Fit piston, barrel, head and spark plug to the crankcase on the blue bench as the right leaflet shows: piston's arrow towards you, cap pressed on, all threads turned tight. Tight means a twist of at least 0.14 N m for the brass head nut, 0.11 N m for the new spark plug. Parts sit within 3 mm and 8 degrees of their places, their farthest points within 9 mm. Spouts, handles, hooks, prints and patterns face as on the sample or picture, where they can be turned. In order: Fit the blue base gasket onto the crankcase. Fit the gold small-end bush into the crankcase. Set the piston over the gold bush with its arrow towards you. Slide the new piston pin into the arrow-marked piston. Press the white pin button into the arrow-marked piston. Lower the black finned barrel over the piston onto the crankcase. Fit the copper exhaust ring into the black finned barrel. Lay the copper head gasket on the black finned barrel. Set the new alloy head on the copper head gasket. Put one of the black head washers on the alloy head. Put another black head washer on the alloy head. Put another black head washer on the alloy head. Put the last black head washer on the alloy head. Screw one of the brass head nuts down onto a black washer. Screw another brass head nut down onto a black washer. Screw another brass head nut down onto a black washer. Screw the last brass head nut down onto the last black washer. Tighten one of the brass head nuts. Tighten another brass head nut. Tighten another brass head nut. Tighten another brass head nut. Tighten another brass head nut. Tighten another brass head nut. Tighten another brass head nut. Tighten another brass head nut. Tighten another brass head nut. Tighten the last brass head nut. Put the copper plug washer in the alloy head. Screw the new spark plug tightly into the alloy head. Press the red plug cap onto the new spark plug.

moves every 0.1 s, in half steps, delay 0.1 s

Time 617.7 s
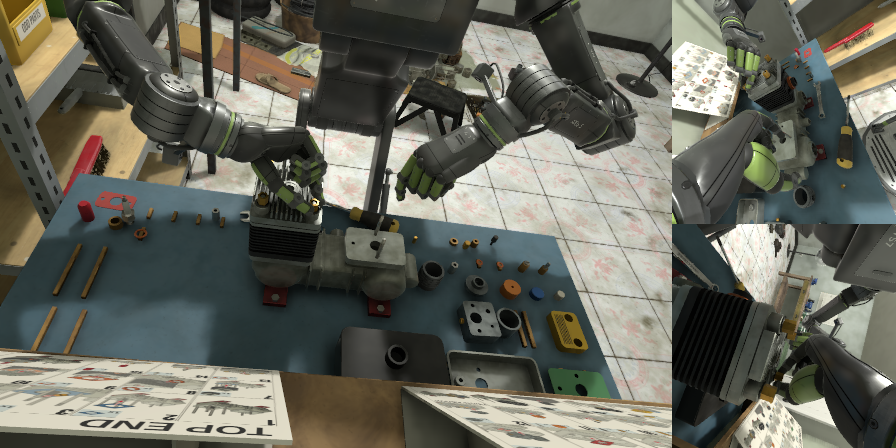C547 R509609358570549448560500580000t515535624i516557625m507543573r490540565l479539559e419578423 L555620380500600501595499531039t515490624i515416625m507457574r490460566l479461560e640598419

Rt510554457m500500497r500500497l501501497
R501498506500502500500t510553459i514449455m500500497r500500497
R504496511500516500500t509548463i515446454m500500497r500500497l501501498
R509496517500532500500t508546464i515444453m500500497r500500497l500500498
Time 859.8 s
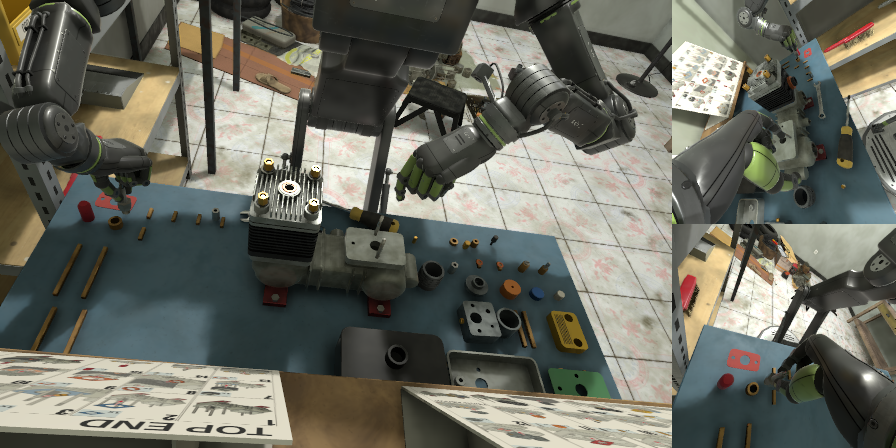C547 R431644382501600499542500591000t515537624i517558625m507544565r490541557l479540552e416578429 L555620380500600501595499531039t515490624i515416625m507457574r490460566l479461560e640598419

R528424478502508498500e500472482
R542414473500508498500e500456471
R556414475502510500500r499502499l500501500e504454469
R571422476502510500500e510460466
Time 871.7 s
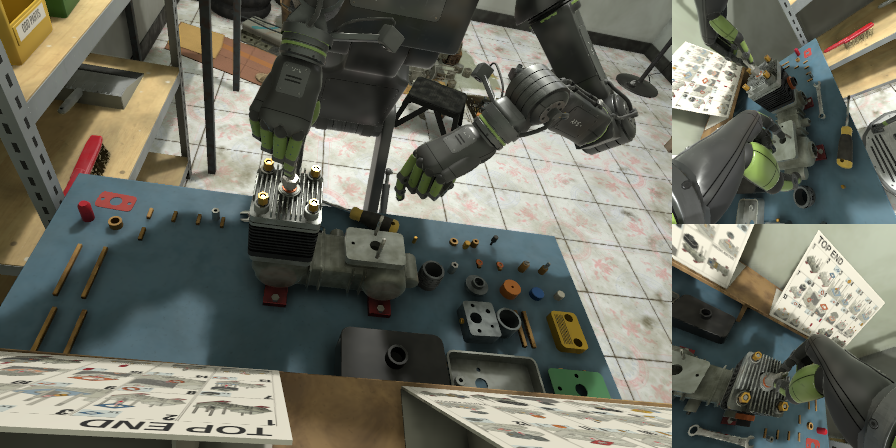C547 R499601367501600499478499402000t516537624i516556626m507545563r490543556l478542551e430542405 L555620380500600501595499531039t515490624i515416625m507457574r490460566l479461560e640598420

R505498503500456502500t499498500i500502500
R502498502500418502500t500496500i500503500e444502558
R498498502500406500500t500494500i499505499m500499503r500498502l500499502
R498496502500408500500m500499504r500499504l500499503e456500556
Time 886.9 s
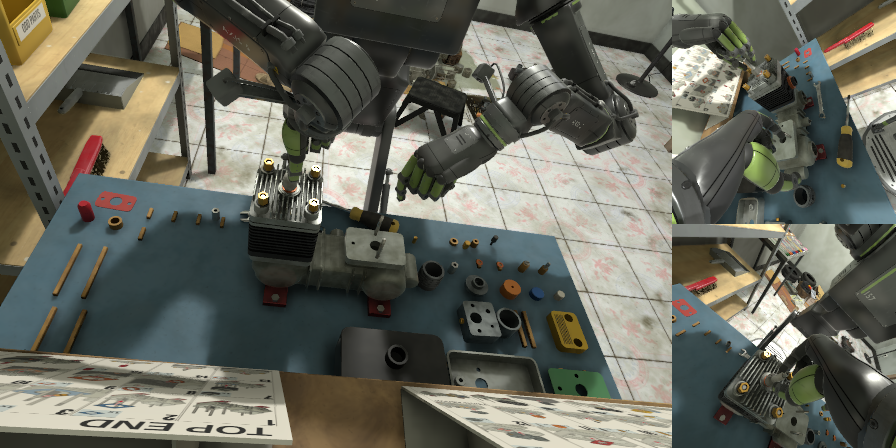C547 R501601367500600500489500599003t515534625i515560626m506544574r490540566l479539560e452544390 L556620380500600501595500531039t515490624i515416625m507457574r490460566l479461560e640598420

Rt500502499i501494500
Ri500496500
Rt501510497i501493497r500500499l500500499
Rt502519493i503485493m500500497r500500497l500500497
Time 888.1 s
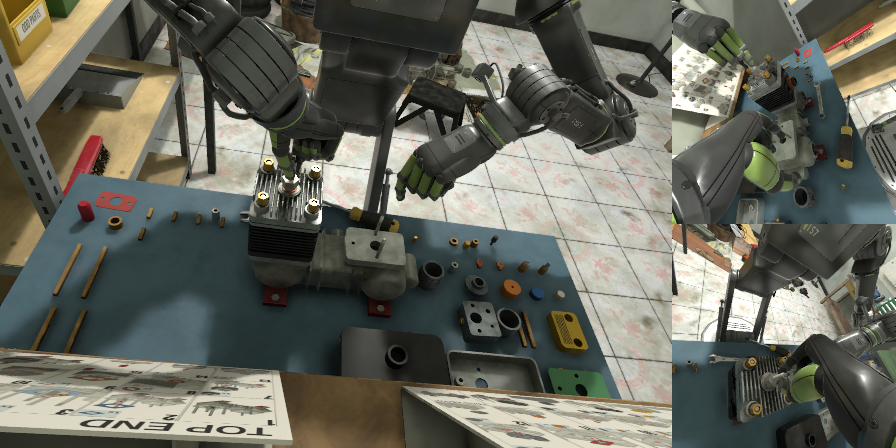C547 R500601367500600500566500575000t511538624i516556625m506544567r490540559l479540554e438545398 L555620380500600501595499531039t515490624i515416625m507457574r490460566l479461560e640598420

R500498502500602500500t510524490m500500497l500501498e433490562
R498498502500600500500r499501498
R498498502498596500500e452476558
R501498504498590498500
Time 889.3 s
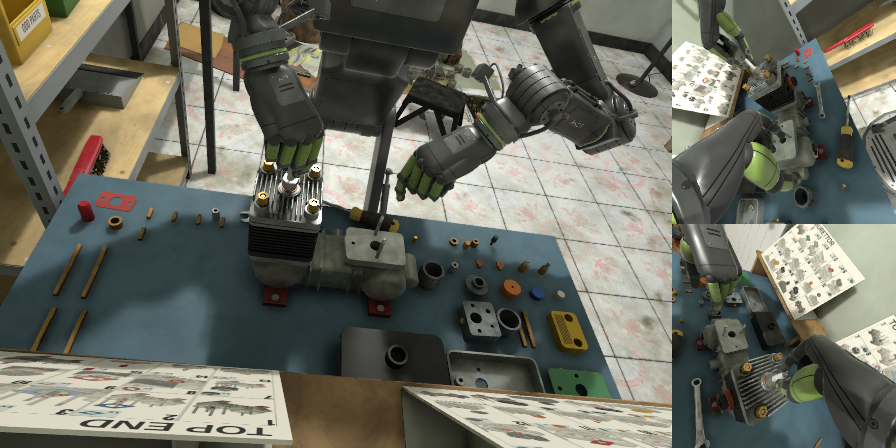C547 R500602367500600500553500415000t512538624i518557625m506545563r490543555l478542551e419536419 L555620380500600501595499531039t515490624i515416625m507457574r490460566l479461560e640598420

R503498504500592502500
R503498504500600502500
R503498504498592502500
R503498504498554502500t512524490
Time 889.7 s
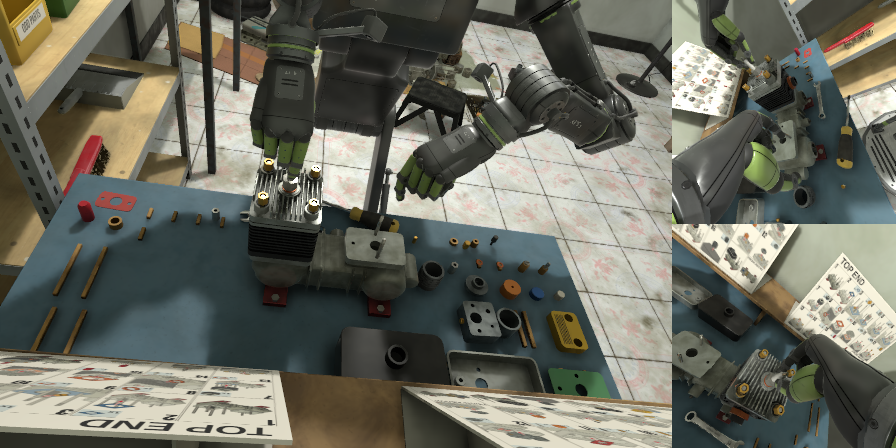C547 R500602367501600500487500401000t513538624i518557625m506545563r490543555l478542551e428539407 L555620380500600501595499531039t515490624i515416625m507457574r490460566l479461560e640598420

R504498501499518504500
R502498502
R502498502500500502500
Rt508518493i501483493
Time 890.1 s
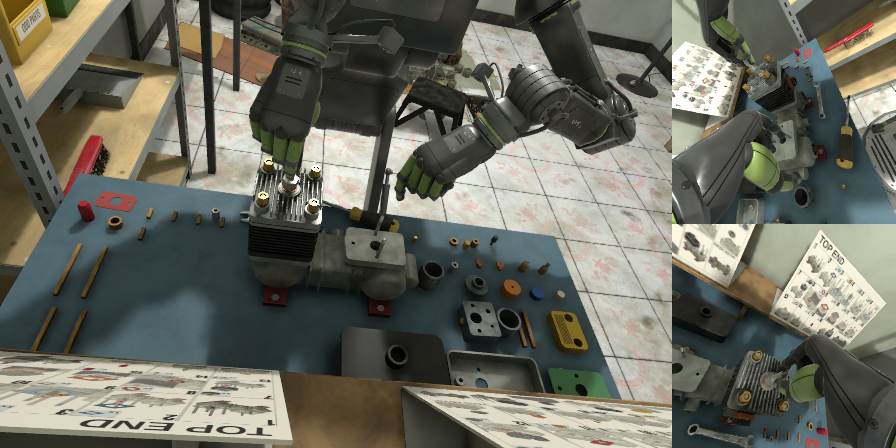C547 R499602367500600500478500402000t515538624i518557625m506545563r490543555l478542551e430539405 L555620380500600501595499531039t515490624i515416625m507457574r490460566l479461560e640598420

Rt501505498i500495498
R504498501500490502500t498499500i501501500
R504498501500452502500t498497500i501503500e469500531
R502498500500416502500t500494500i501504500m500500501
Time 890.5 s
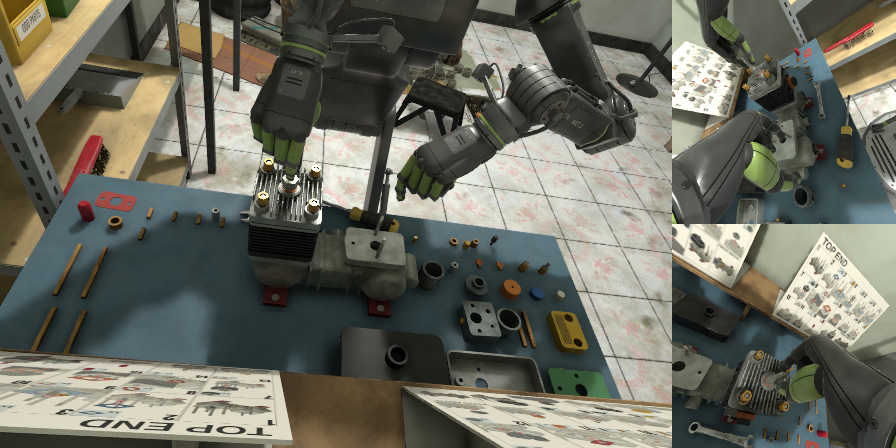C547 R500602367500600501494501400002t514536624i518560626m506545562r490543555l478542551e427539408 L556620380500600501595500531039t515490624i515416625m507457574r490460566l479461560e640598420

R498498500498404500500t501493500i499505500m500499505r500499502l500499501
R496498501498404500500t501496500i498503500m500499506r500498506l501498505e460488555
R498498500500414500500m500500506r500498504l500498504e481462536
R500496498498426500500m500500503r500498506l501499505
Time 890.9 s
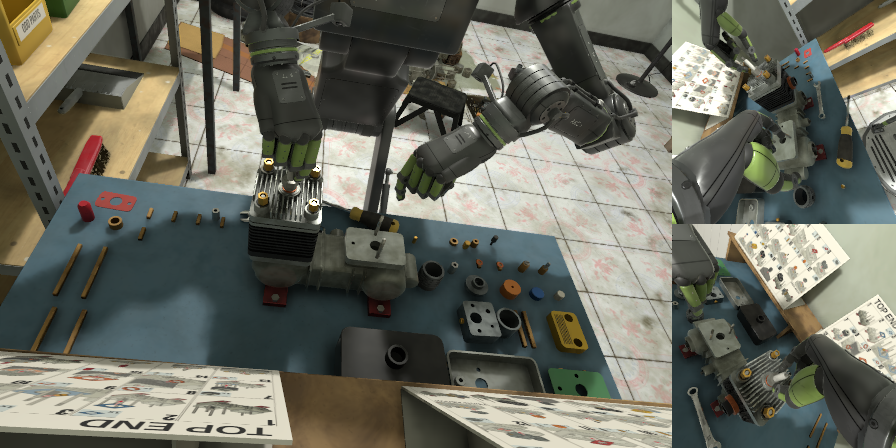C547 R500602367499600501553501415009t515530624i516564626m506544568r490542559l478540554e419539417 L555620381500600501595499531039t515490624i515416625m507457574r490460566l479461560e640598420

R502498498498434500500m500500502r500499505l501499504
R500498500500436498500m500500502r500500505l501499504
R500496502500434498500i499500500m500500502r500500502l500500502
R500498502500432500500m500500502r500500501l500500501
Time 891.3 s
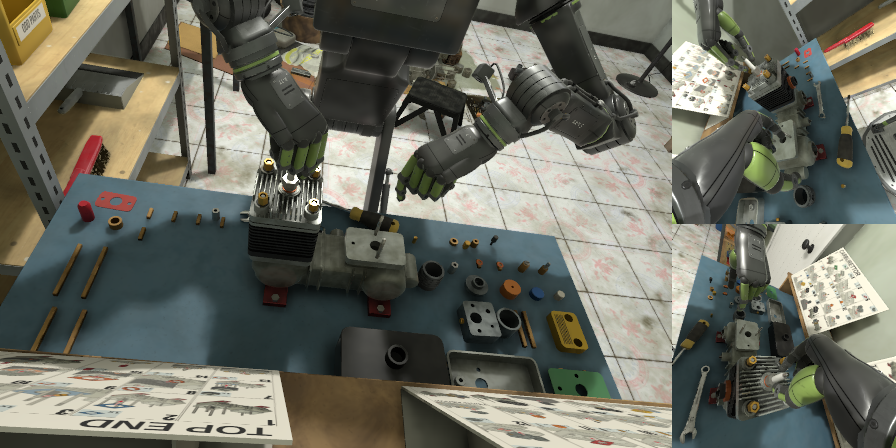C547 R500601367500600500590500457009t515530624i516564625m506544571r490540566l479539559e418538419 L555620380500600501595499531039t515490624i515416625m507457574r490460566l479461560e640598420

R500498502500424500500m500500502e517522470
R503498504500414500500m500500502
R505498503498406500500
R503498504498400500500m500500501e553518439
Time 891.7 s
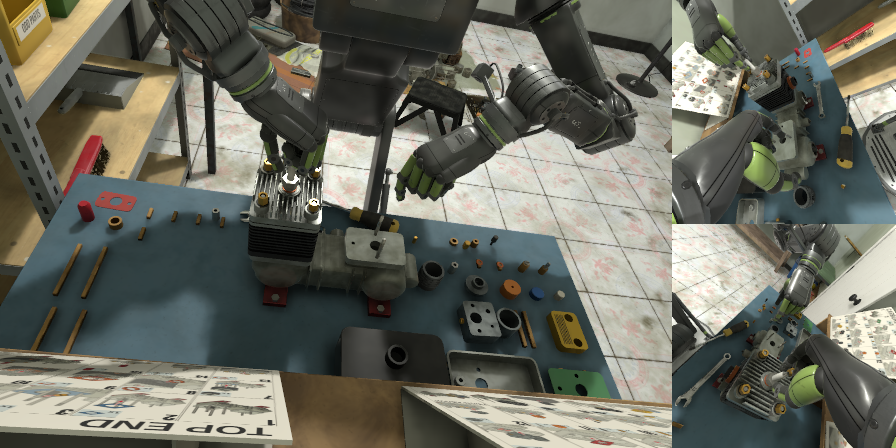C547 R500601367500600500598500519009t515530624i515564626m506544573r490540566l479539559e424544410 L555620380500600501595499531039t515490624i515416625m507457574r490460566l479461560e640598420

R502498502500398500500
R502498502500398500500e571508437
R503498504500398500500
R501498504498398502500e577498448
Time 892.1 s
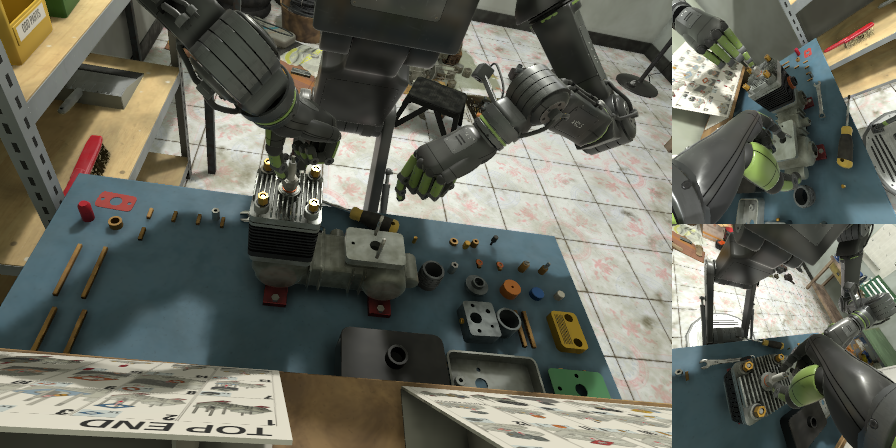C547 R500601367501600500565499576009t515530624i515564626m507544574r490540566l479539559e434546400 L555620380500600501595499531039t515490624i515416625m507457574r490460566l479461560e640598420

R501500504498398502500
R498498502498400502500e570490464
R498498502500426502500e551482478
R498498502500466502500
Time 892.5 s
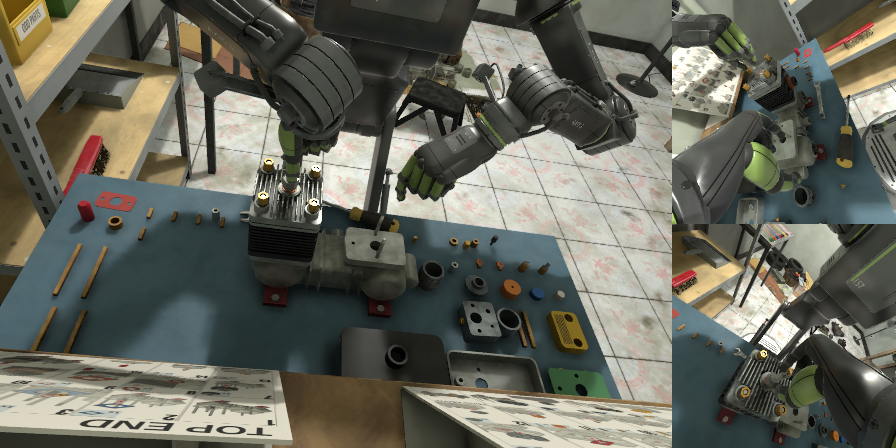C547 R501601367501600501492499600009t515530624i515564626m507544574r490540566l479539559e452544391 L556620380500600501595500531039t515490624i515416625m507457574r490460566l479461560e640598420

R498498502
hold
hold
hold
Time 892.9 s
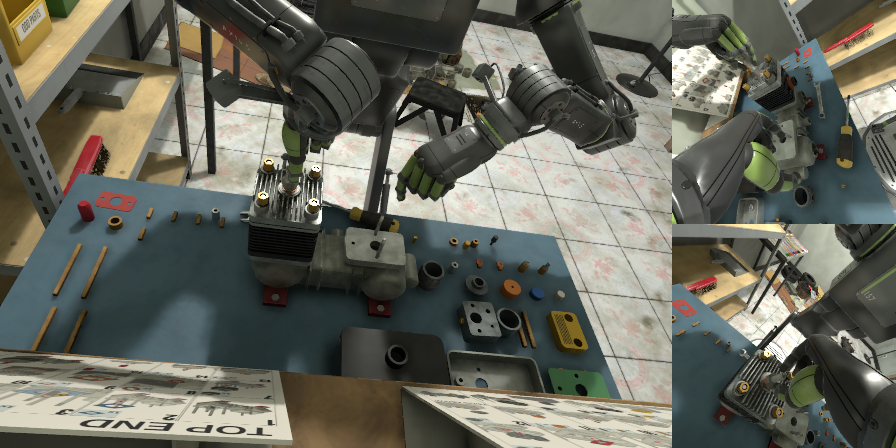C547 R500601367500600501489499599009t515530624i515564626m507544574r490540566l479539559e453543390 L556620380500600501595499531039t515490624i515416625m507457574r490460566l479461560e640598420

Rt500505500i501495500
hold
Rt500505500i500494500
Rt500504500i500495500
Rt500504500i500494500
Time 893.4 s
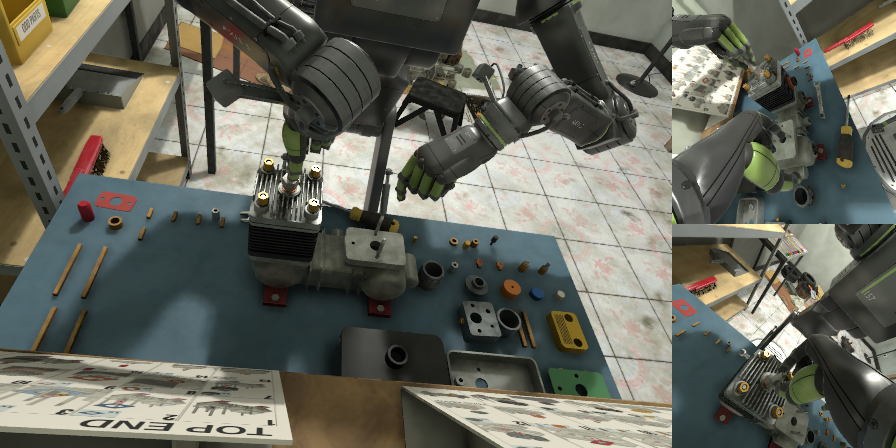C547 R501601367500600501489499599002t515535624i516559626m507544574r490540566l479539559e453543390 L556620380500600501595500531039t515490624i515416625m507457574r490460566l479461560e640598420

Rt501505498i501494498
Rt502514495i503486494m500500497r500500498l500501498
R498500502498508500500t502522490i504478489r500500497l501500497
R498498500498542500500t503523490i504477489m500500497r500500497l501500497
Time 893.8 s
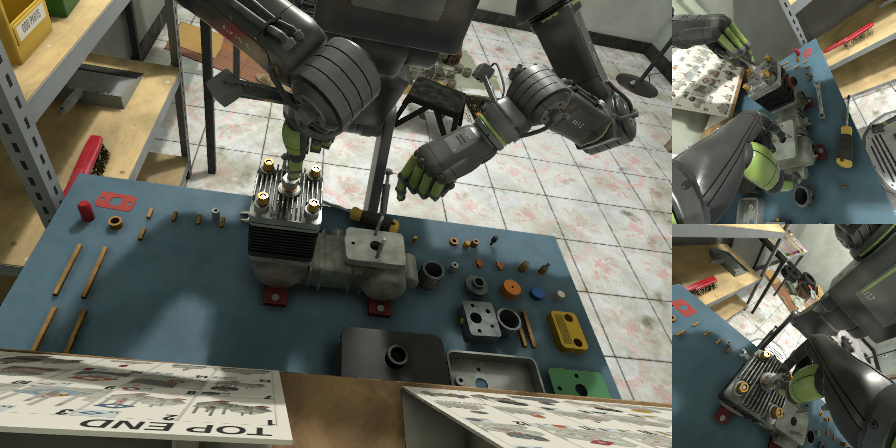C547 R501601367500600501490499599000t515536624i517557626m507544572r490540565l478539558e452544391 L556620380500600501595500531039t515490624i515416625m507457574r490460566l479461560e640598420

R498498500500580500500i503477489m500500497r500500497l501501498e455504521
R496498501500600498500t504522491i502477489m500500497r500500497l501500498
R496496503500602498500m500500497r500500497l500500498e429500543
R498498502500602498500t506522491m500500497r500500497l500500498
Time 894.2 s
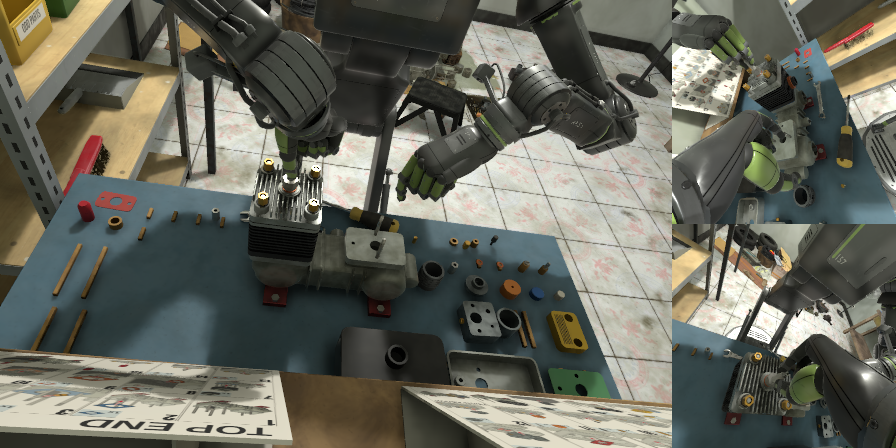C547 R501601367500600500547500588000t513537623i517556625m507544568r490540561l479540555e440544397 L555620380500600501595500531039t515490624i515416625m507457574r490460566l479461560e640598420

R500498502500602500500e428494557
R498496500498602500500t508523491i504478490m500500497r500501497l500501498
R498498502498602498500e439484563
R498498502498598498500
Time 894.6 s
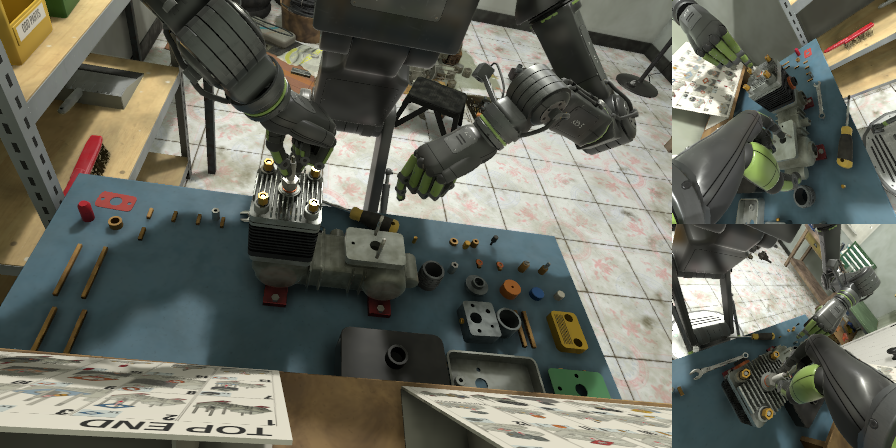C547 R501601367499600500595501531000t513537624i516556625m507544565r490541558l479540553e425542410 L555620380500600501595500531039t515490624i515416625m507457574r490460566l479461560e640598420

R498498502500594498500m500501498r499501499l500501499e463470552
R500498502500582498500e479460539
R500498502498568500500
R498498502498560500500t508523491r500502499
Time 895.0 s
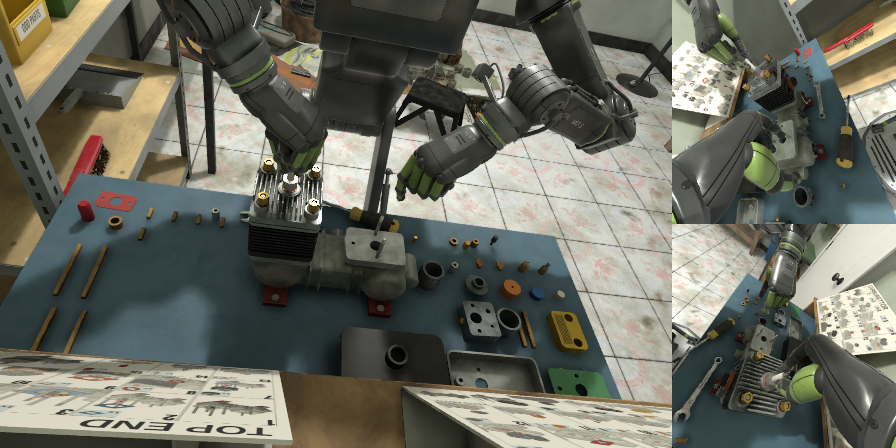C547 R501602367500600501596500472000t513537624i516556625m507545563r490542556l478541551e420536417 L555620381500600501595499531039t515490624i515416625m507457574r490460566l479461560e640598420

R501498504500560500500e500476510
R501498506502560500500e500498502
R501498504500560500500e495524497
R501500504500562500500e496540489
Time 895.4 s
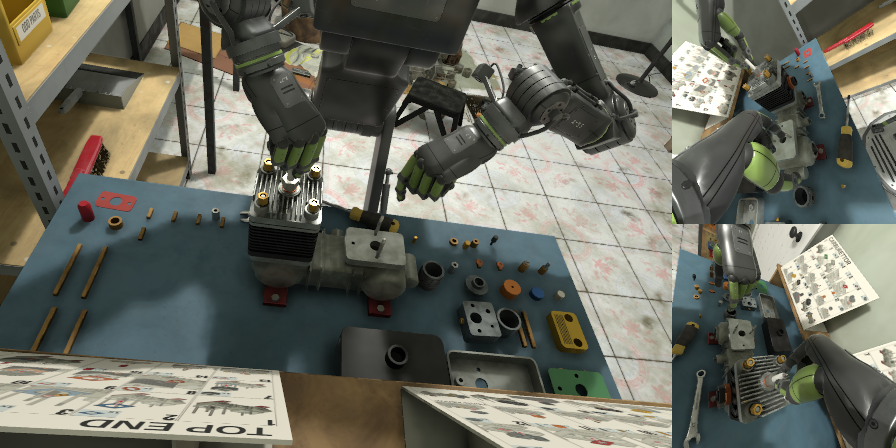C547 R500602367500600500570500428000t513537624i516557625m507545563r490543556l478542551e419534419 L555620380500600501595499531039t515490624i515416625m507457574r490460566l479461560e640598420

R501500504500576500500e507550472
R501500504500592500500e527540452
R501500504500600500500
R503498504500596502500
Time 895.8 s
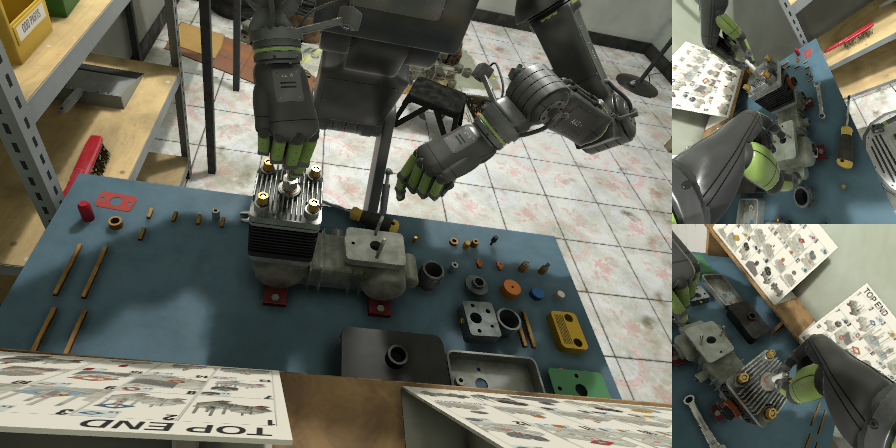C547 R500602367501600500516500401000t513537624i516557625m507545563r490543556l478542551e424541411 L555620380500600501595499531039t515490624i515416625m507457574r490460566l479461560e640598420

R503498504500564502500
hold
Rt509523490
hold
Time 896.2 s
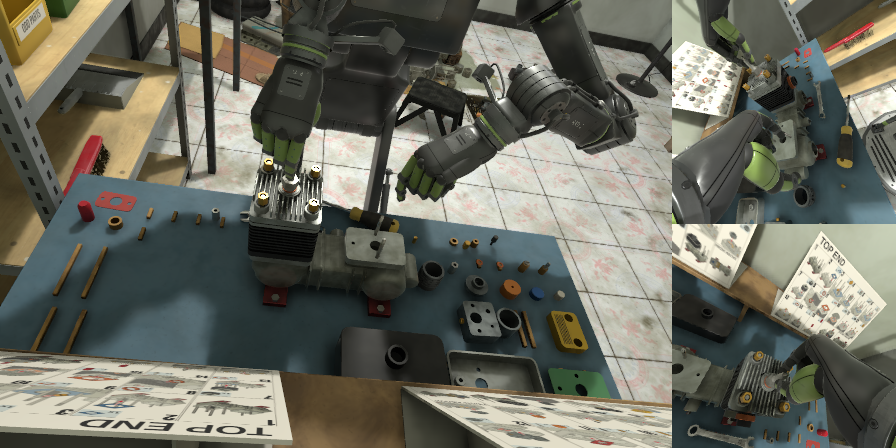C547 R500602367500600499479499402000t513537624i516556625m507545563r490543556l478542551e430540405 L556620380500600501595499531039t515490624i515416625m507457574r490460566l479461560e640598420

Rt507519493i503482493
Rt502507498i501493498
R502498502500496500500t499499500i500501500
R502498502500462500500t499497500i500502500
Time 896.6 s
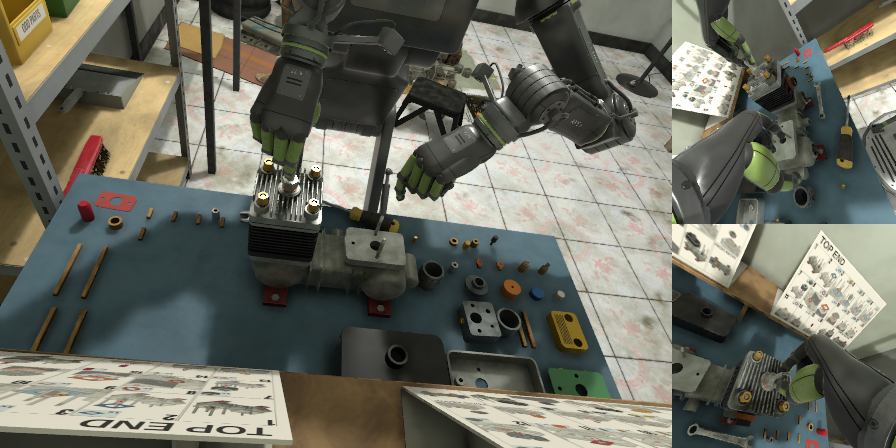C547 R500602367500600499479499402000t514536624i516558626m507545563r490543556l478542551e430541405 L555620380500600501595499531039t515490624i515416625m507457574r490460566l479461560e640598420

R502500502500424502500t499495500i499504500e447504553
R498498502500408500500t500495500i499505500m500501503r500499502l500499503
R498496502500408500500t501496500m500499507r500498506e452500558
R498498502500416500500m500497506r500499504l501497504
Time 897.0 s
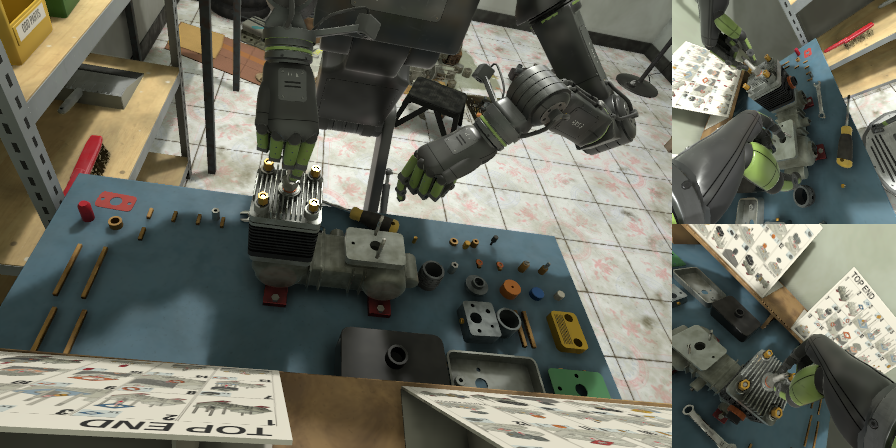C547 R500602367499600500525500403007t513532624i515561626m507545563r490543556l478541552e421542414 L556620380500600501595500531039t515490624i515416625m507457574r490460566l479461560e640598420

R500498500500424498500t501500500m500499506r500497504l501499504e485494525
R502498500500428498500t501500500m499501503r500498504l501499504
R502496500500430500500m499501503l500501503
R500496502500430500500r500500502l500500502
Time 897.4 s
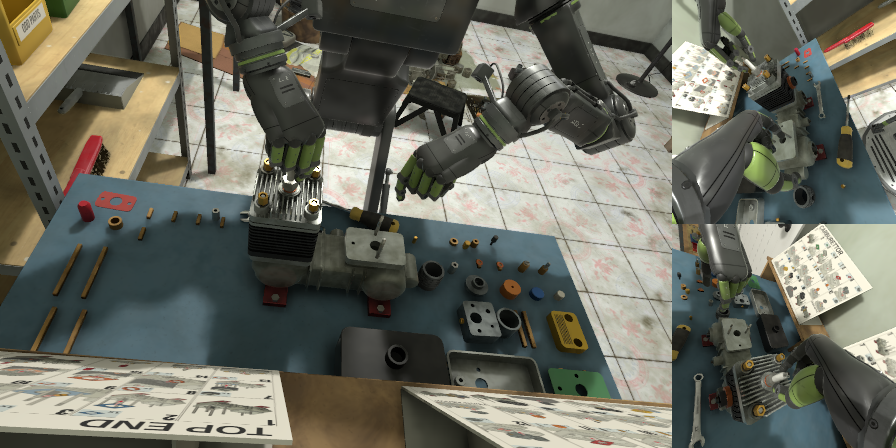C547 R500602367500600500575500434009t514530624i515564626m507544571r490540563l479539557e417541420 L555620380500600501595499531039t515490624i515416625m507457574r490460566l479461560e640598420

R501498504500428500500m500500502r500500502e512512479
R501498504500422500500
R502498502500414500500m500500501r500501501
R503498504500406500500
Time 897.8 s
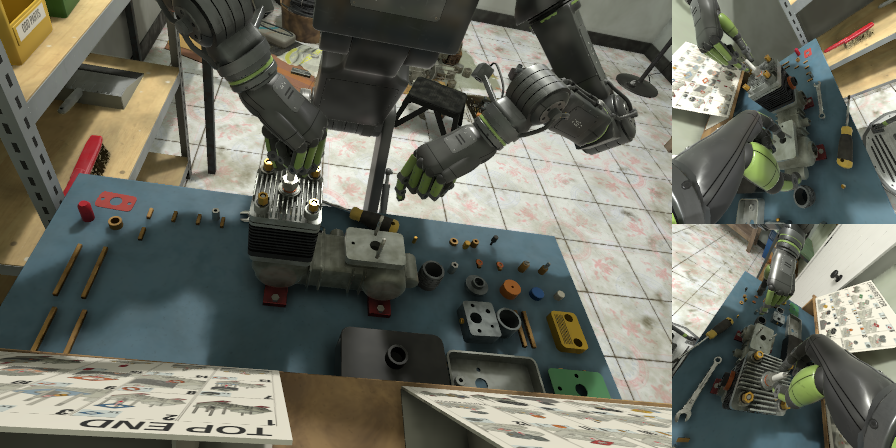C547 R500601367499600501599501483009t515530624i515564626m506544573r490539565l478539559e419543416 L555620380500600501595499531039t515490624i515416625m507457574r490460566l479461560e640598420

R503498504500400498500e555512438
R503498504500398498500
R502498502498398500500
R502498502498398502500e578500440
